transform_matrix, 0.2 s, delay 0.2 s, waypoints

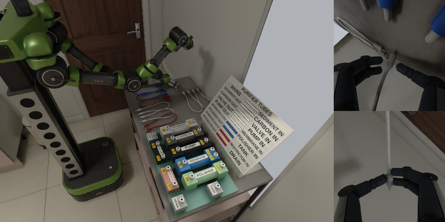R 842 -32 1248, 43 88 -22, -57 45 69, 6, tips 0 -12 127, 12 11 130, -12 12 131. L 798 -48 882, 73 -45 -52, 15 84 -53, 26, tips 0 22 129, 12 -21 131, -12 -21 131. Base. Camera 277 -1088 1757, 28 66 -70, 93 -38 1
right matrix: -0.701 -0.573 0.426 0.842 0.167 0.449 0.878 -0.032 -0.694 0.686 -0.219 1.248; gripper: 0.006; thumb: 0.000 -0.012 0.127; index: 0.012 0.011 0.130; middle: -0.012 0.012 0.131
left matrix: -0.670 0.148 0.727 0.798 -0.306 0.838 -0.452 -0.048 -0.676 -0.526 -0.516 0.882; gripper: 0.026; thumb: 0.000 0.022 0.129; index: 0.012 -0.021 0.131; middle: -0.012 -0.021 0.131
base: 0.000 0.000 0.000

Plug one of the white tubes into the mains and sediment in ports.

right matrix: -0.703 -0.571 0.423 0.842 0.157 0.456 0.876 -0.031 -0.693 0.683 -0.231 1.248; gripper: 0.000; thumb: 0.000 -0.001 0.120; index: 0.012 0.001 0.124; middle: -0.012 0.001 0.124
left matrix: -0.672 0.154 0.724 0.798 -0.300 0.837 -0.457 -0.048 -0.677 -0.525 -0.517 0.883; gripper: 0.015; thumb: 0.000 0.016 0.129; index: 0.012 -0.016 0.131; middle: -0.012 -0.016 0.131
